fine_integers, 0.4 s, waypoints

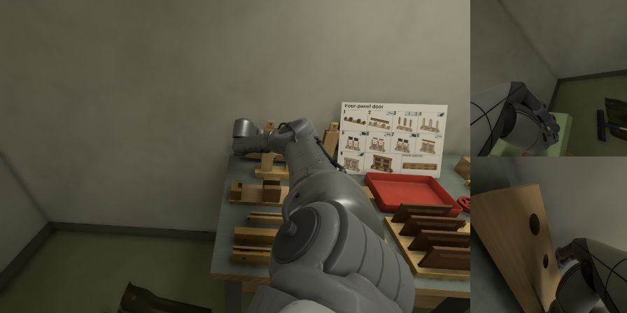R 433 -913 837, -62 -27 -73, 40 -92 0, 74, tips 11 7 134, 26 96 136, 7 97 135, -11 45 61. L 574 238 1053, 0 0 -100, -94 34 0, 0, tips 18 -45 134, 26 -55 135, 6 -53 135, -11 -45 65. Base. Head -57 34. Camera 103 -77 1419, 44 -69 -57, -84 -54 0
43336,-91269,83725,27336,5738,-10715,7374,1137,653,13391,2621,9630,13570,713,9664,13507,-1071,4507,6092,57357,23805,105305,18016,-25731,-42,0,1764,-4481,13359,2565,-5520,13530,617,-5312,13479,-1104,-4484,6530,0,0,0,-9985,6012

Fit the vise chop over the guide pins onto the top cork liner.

44719,-90424,87540,27327,5709,-10753,5882,1329,4409,12805,2457,7750,13507,600,7870,13250,-1071,4689,6013,57312,23869,105301,18012,-25726,-16,0,1796,-4774,13259,2513,-5339,13440,614,-5318,13431,-1104,-4509,6534,-4,2,-1,-9977,6015
